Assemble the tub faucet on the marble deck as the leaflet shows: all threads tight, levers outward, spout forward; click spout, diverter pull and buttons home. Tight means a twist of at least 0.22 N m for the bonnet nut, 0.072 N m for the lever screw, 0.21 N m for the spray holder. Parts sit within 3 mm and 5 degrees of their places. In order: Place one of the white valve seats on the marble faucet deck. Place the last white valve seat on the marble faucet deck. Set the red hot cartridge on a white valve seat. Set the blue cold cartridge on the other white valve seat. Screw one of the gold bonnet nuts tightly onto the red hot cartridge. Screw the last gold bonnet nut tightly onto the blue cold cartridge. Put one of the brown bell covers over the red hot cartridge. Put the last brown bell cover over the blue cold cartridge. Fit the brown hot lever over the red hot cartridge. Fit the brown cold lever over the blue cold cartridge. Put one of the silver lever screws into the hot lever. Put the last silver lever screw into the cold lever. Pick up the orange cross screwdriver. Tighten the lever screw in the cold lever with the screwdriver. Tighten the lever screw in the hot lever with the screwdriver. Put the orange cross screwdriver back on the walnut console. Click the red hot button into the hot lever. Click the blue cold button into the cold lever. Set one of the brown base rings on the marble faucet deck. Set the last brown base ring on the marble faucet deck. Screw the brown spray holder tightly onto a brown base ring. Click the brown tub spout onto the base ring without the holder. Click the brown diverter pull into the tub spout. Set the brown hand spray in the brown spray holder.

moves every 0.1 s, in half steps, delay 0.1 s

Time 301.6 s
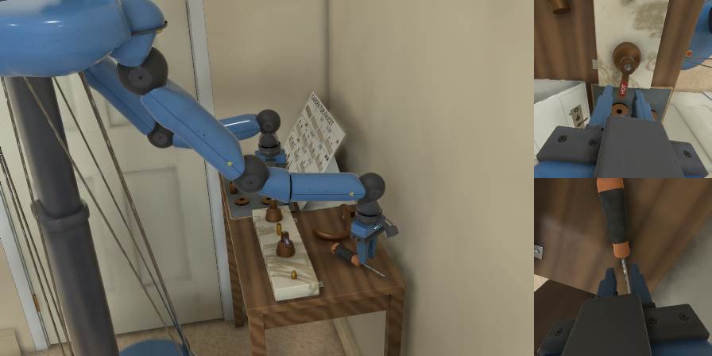C528 R555745580498600503572500570024e479669572 L491725649500600500400500497032e411671651

hold
hold
hold
L500514502
R498500500 L498526502500498500500
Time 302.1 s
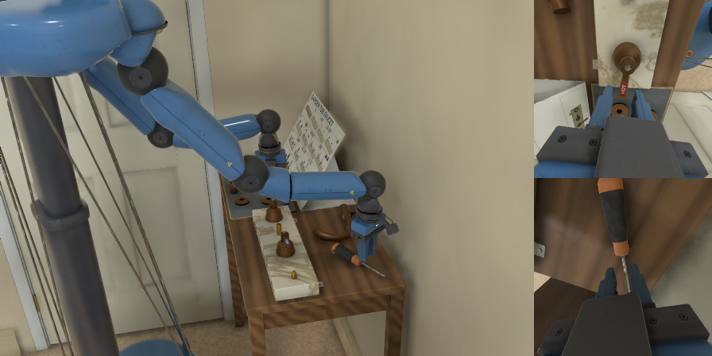C528 R555744580497600503572500569024e479669572 L491726649500600500400500497032e411671651

L498528502
L498526502500498500500
L500514500
L500504500
hold
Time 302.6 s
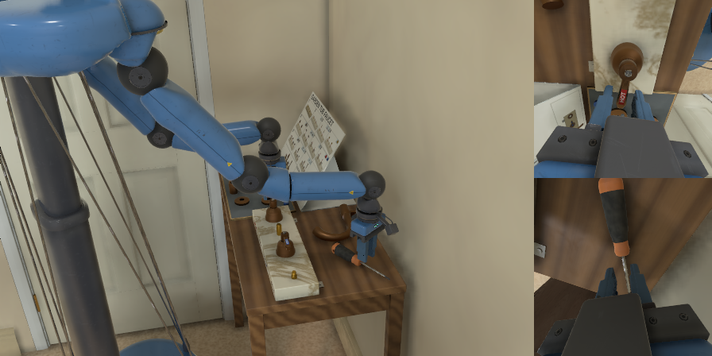C528 R555744580497600503572500569024e478669572 L491732650499600500400499495032e411671651

L500498500500500500468
hold
hold
hold
hold
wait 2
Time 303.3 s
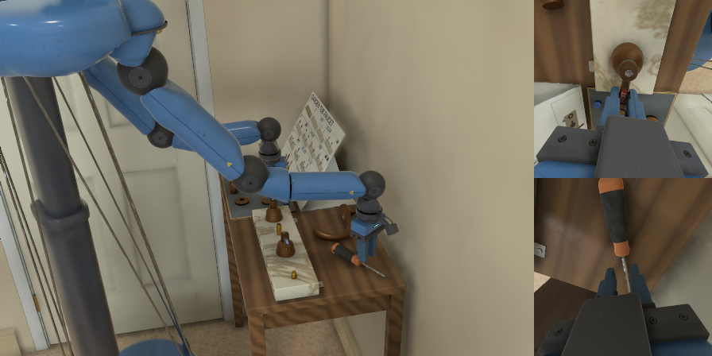C528 R555744580497600503572500569024e478669572 L491732650499600500400499495014e411671651

hold
hold
L498500500500496500500
L498500500500492500500
L496500499500490500500
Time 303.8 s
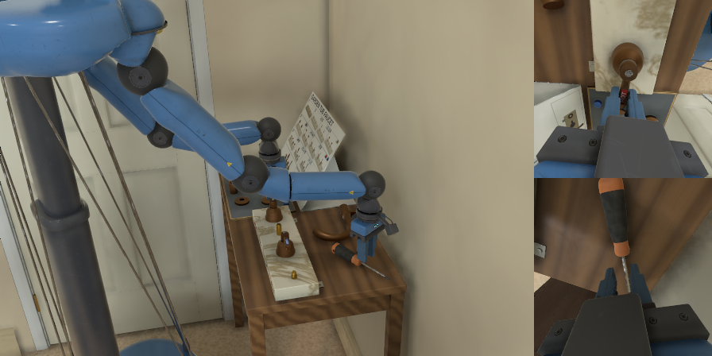C528 R555744580497600503572500569024e478669572 L491732650500600500400500494014e411671651

L494500499500490500500
L492500499500490500500
L492500499500488500500
hold
hold
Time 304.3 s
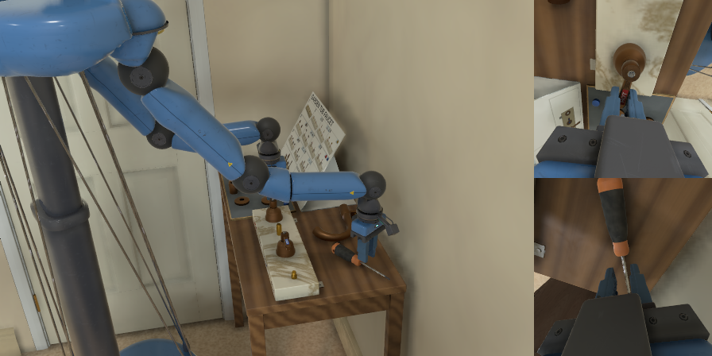C528 R555744580497600503572500569024e479669572 L491732650501600500401501488014e410672651

L488500498
L486500498
L482500497
L480500497
L476500496
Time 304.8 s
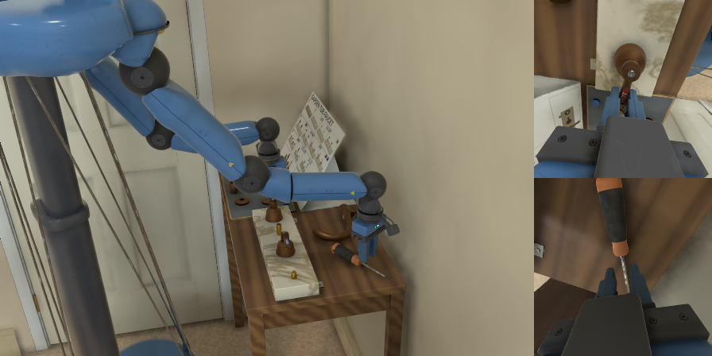C528 R556745580497600503572500569024e479669572 L491732650501600500401501487014e410672651

L474500496
L472500496
L470500496
hold
L470500496
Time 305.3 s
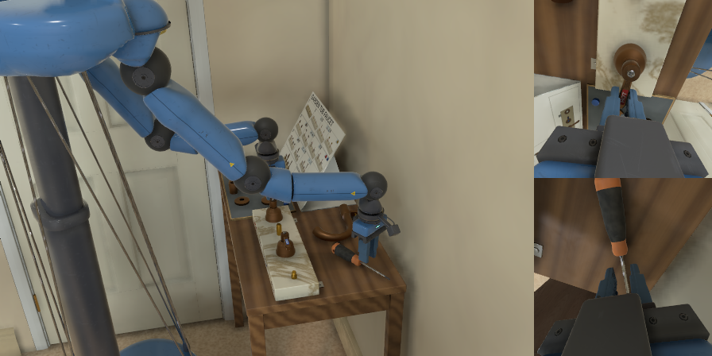C528 R556745580497600503572500569024e479669572 L491732650503600500401503486014e408673651

hold
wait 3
L468500495
L466500495
L464500495
hold
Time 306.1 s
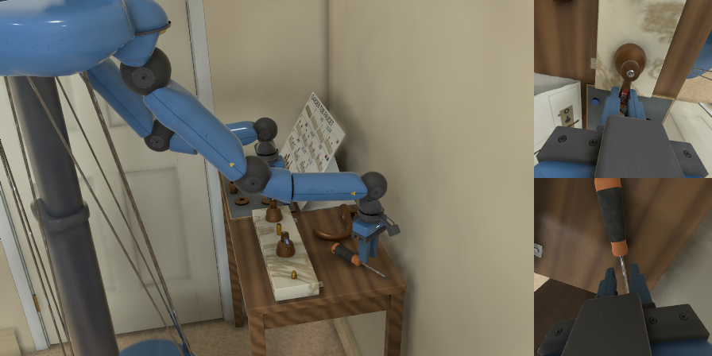C528 R556745581497600503572501569024e478669572 L491732650503600500401503485014e407674651

L464500495
hold
hold
hold
L474500496
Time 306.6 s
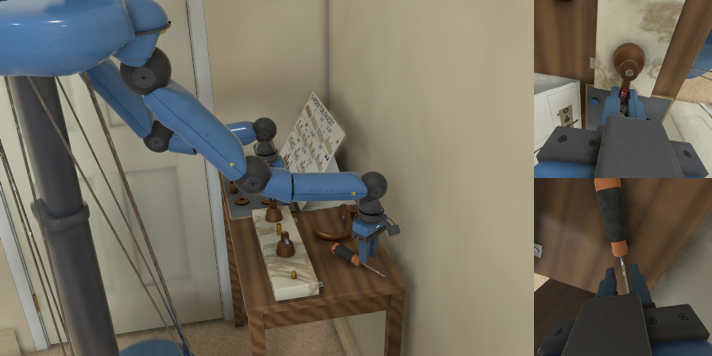C528 R556745581497600503572501569024e478669572 L490732650504600500401504485014e407674651

L484500498
L492500499
L498500500499502506516
L498500500
L498500500
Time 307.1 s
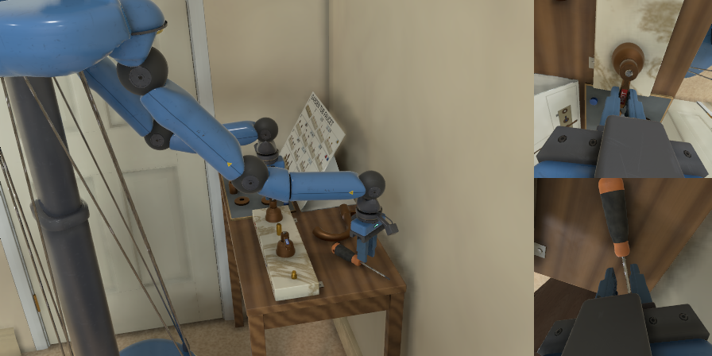C528 R555744580497600503572500570024e478669572 L490732650501600500401501486014e409672651

hold
hold
hold
L500496500
L500484500
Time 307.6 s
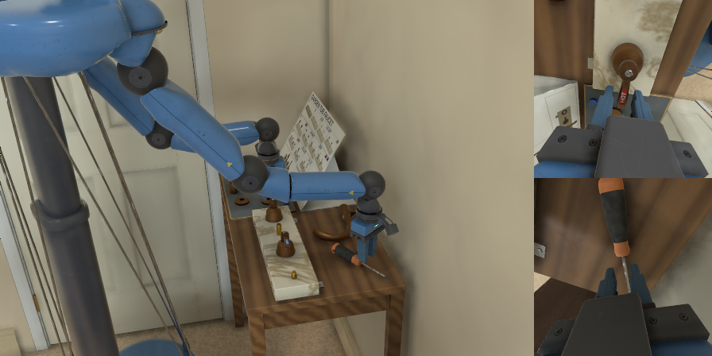C528 R555744580497600503572500570024e478669572 L490732649500600500401500486030e410672651

L500472500
L500468500
L498474500
L498486500
hold
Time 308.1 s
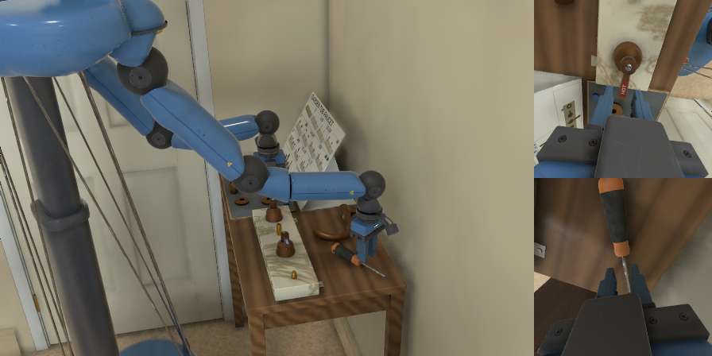C528 R555744580497600503572500569024e478669572 L490726650500600500401500486030e410672651

L500498500
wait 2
L500500500
R489488494501518496500 L486500512500494500500
R468470487499546492500 L461498531500486500500
R448454482499568490500 L434496547502476498500
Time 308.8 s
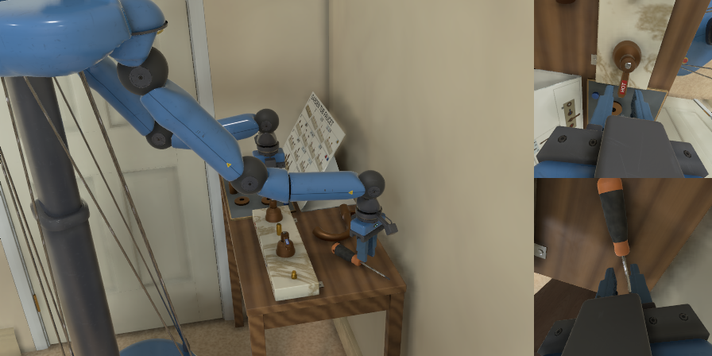C528 R554743580499600503576499565024e476671571 L489725651500600500401500484030e409672652

R436442478502584488500 L414494562502468498500
R431438476504594486500 L402496574502464500500
R429438475508598487500 L400496576502462500500
R431438474510596487500 L402496576502462500500
R431438474514596486500 L402496576502462500500
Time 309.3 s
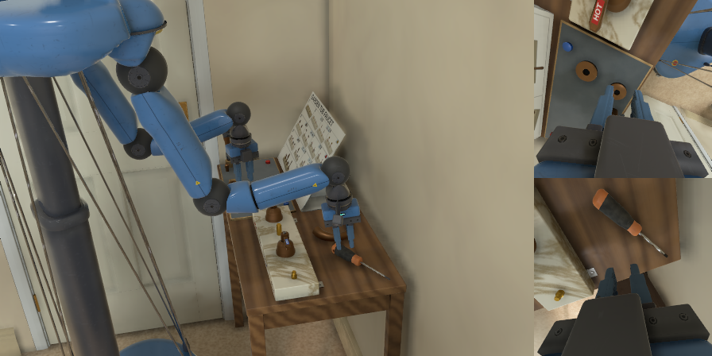C528 R538728574513599502599487492024e452684568 L466724668501600501410501456030e389683657

R431438474516596484500 L402496576502462500500
R429438473520596487500 L400496576502462500500
R429436473524594485500 L400496576502462500500
R431436474527594484500 L400496576502462498500
R435440476526588486500 L400496578502462498500
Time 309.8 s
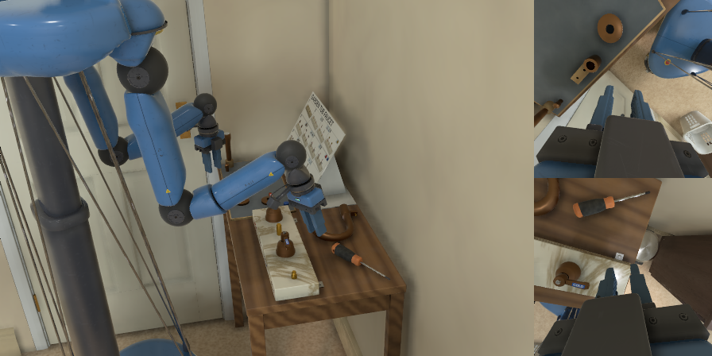C528 R519711567528596500552485416024e430688567 L439723689501600502432502427030e369687657

R444450480524574487500 L401498578502462500500
R460464486518554490500 L402498576502462500500
R481484493508526497500 L402496576502462500500
R496496497 L403496579502462500500
R502500500500500500500 L404498577500464500500
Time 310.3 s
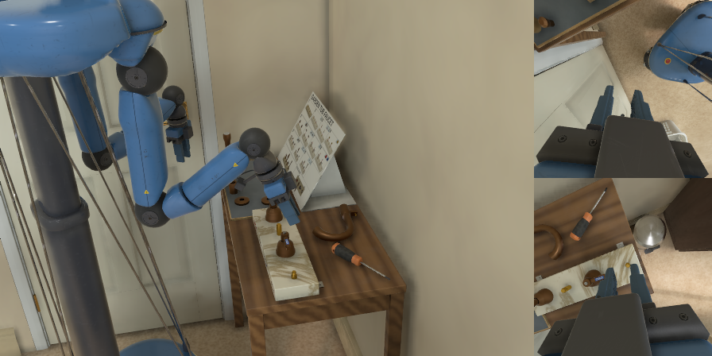C528 R506699563538593498495500400024e417688567 L412721710502600504463504407030e359688653

R502500500 L411498572502466500500
R500500500500500500500 L427496558502472500500
L450498539502482500500
L477500521502492500500
hold
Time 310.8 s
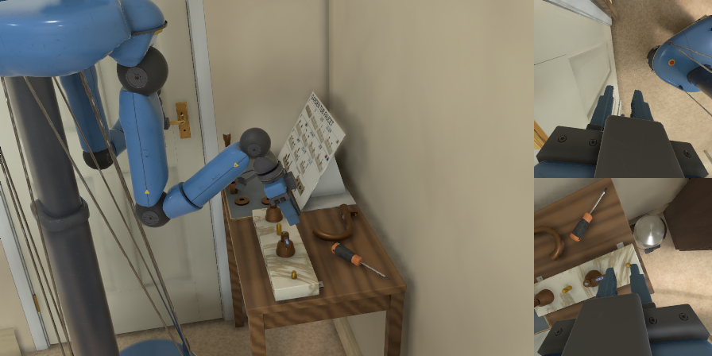C528 R506699563538593498495500400024e417688567 L391721727502600504490505401030e359688655

hold
hold
hold
B500500498
B500500491
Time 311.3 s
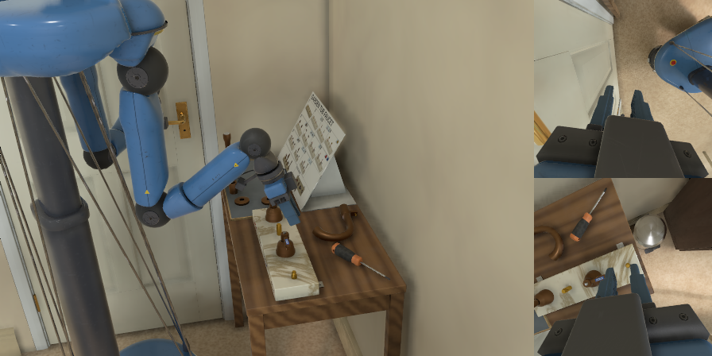C528 R506699563538593498495500400024e417688567 L390721728502600505490505401030e359688655

B500500481
B500500469
L500498498 B500500458
B500500449
B500500441
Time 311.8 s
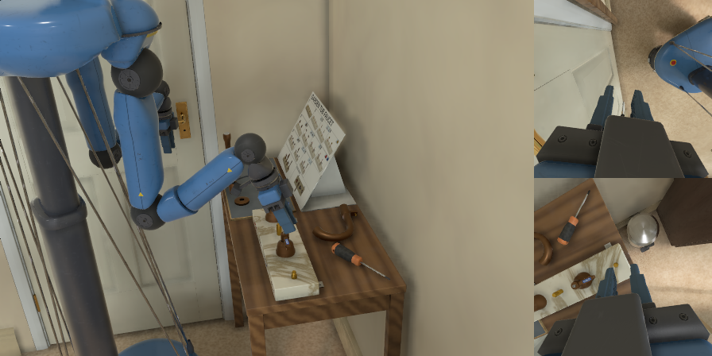C528 R502699551537593495486500401024e414688563 L402721726502600505481505402030e365688656

B500500434
B500500429
B500500426
B500500424
B500500424
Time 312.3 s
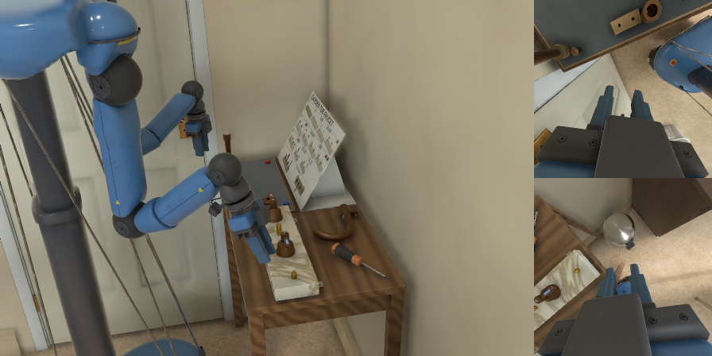C528 R486699520535593485461500408024e404688554 L434721715504600504457505410030e380688657

B500500426
B500500430
B500500435
B500500442
B500500450
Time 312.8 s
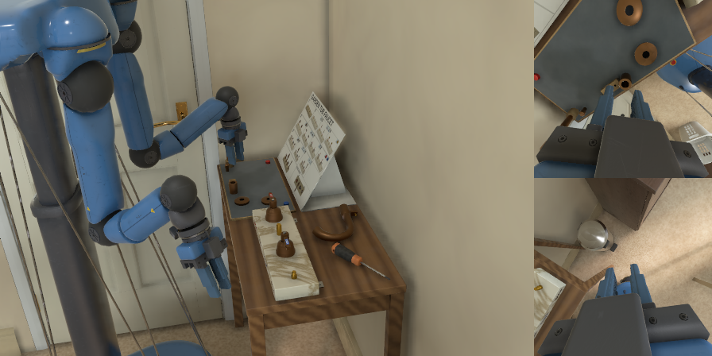C528 R460699492529593476437500422024e391688548 L464721694504600503434505425030e396688653

B500500460
B500500471
B500500482
B500500492
hold
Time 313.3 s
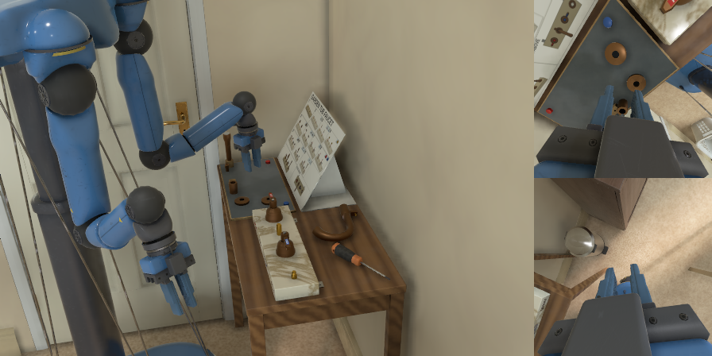C528 R445699481526593473427500432024e384688546 L476721680505600502424505435030e404688650

hold
hold
hold
L504510531500494500497
L509522564500486502500
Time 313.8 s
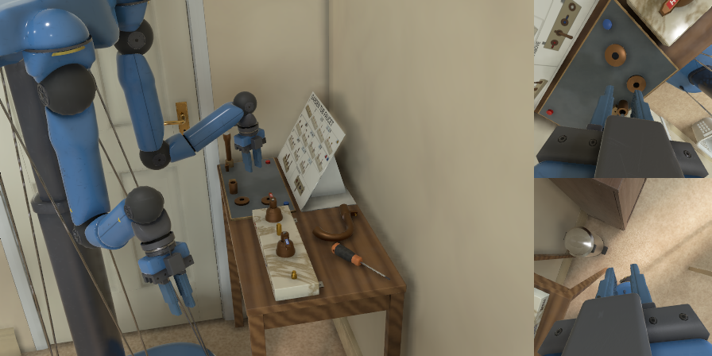C528 R445699481526593472427500432024e384688546 L477721680505600502424505435030e404688650

L513532589498480502500
L517536604498476500500
L516538608500474500500
L516538610500474502500
L514536609500476502500
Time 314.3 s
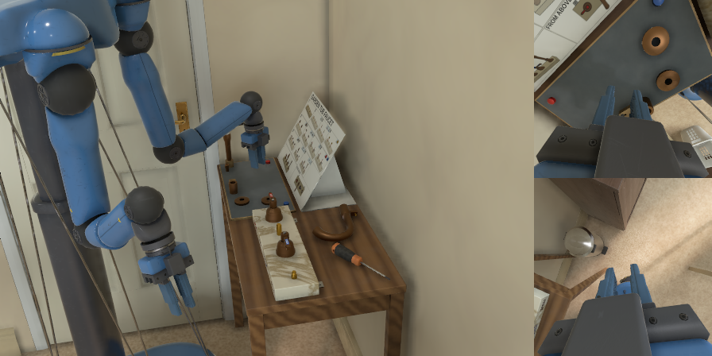C528 R445699481526593472427500432024e384688546 L480729704504600501437503422027e414687658

L514536607502476502500
L516536608502474502500
L516536610500474500500
L516536608500476500500
L517536604502478502500
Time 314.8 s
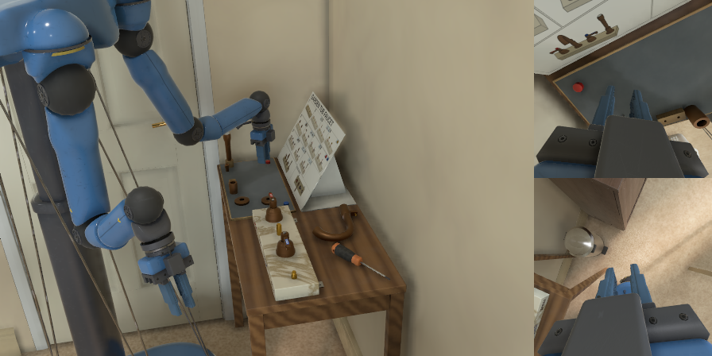C528 R445699481526593472427500432024e384688546 L485740734501600500458501409027e428679677

L512528583502480502500
L507518560500486500500
L506508531
L503500508502498500500
hold
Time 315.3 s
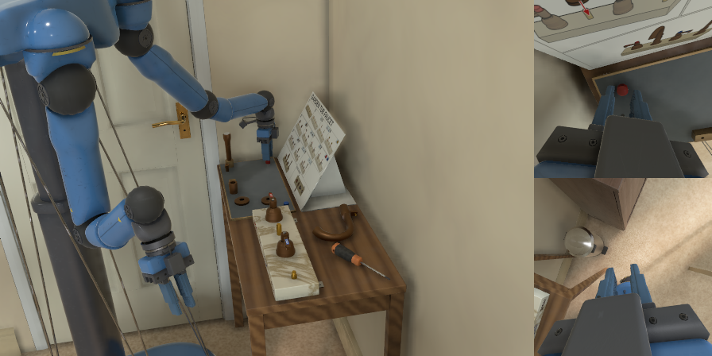C528 R445699481526593472427500432024e384688546 L488747754500600499472499404027e439666695

hold
L496518501
L492534503
L493526503
L498510502
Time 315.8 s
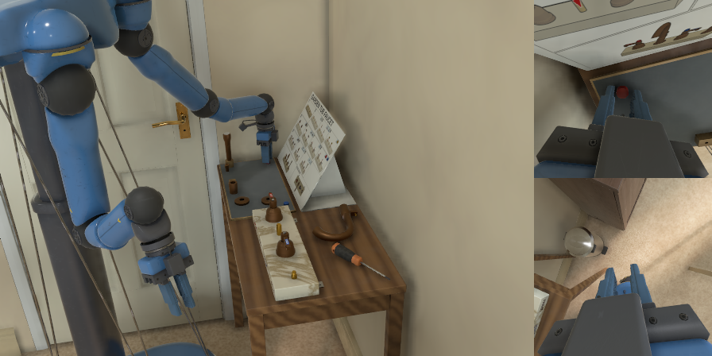C528 R445699481526593472427500432024e384688546 L487751754500600500472500404027e439665695

hold
hold
L500498500500500500473
L500500500
hold
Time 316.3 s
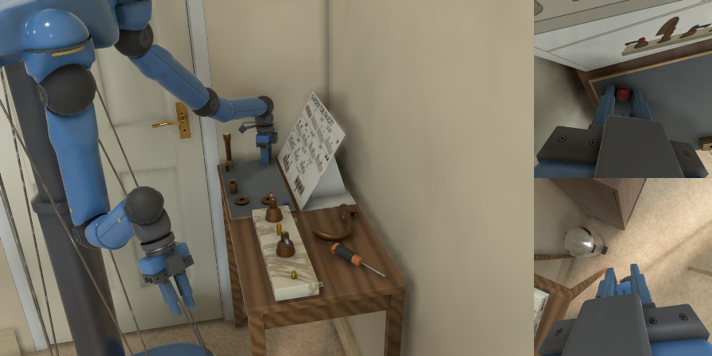C528 R445699481526593472427500432024e384688546 L486752754500600500472500404027e439665696

hold
hold
hold
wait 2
L502486472500500498500
L505472442
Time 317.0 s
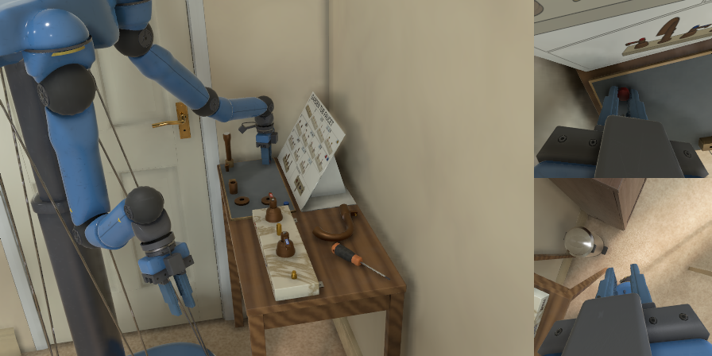C528 R445699481526593472427500432024e384688546 L487752754500600500472500404018e439665696

L503468411498500498500
L504468389499500496500
L505472382499500496500
L505472382
L505472382496500497500
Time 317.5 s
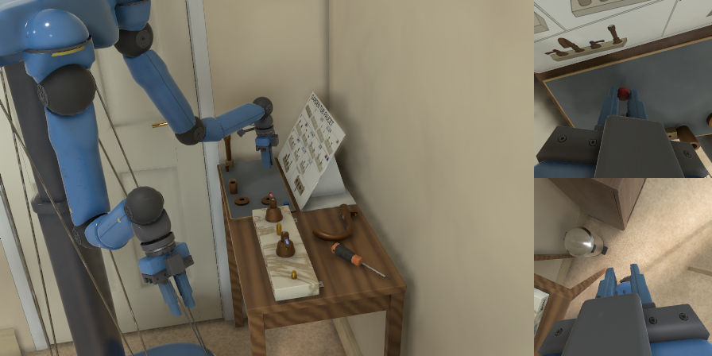C528 R445699481526593472427500432024e384688546 L488743727503600500472501404018e428680674

L507472382497500495500
L507472382497500495500
L506472380497500495500
L506472380
L505472382499502496500
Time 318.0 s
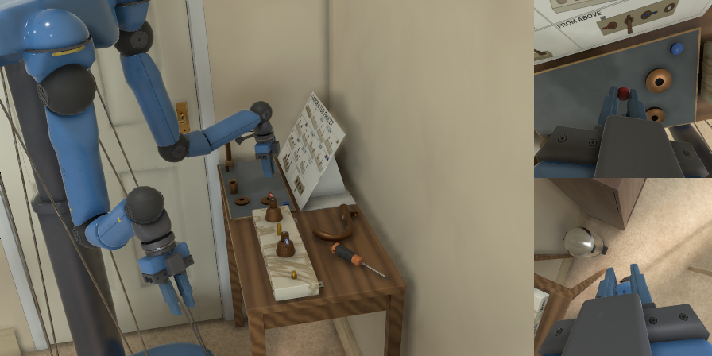C528 R445699481526593472427500432024e384688546 L489736694507600499472501404018e417686658

L507472382
L507472382497500495500
L507472382
L505472382497500495500
L505472382
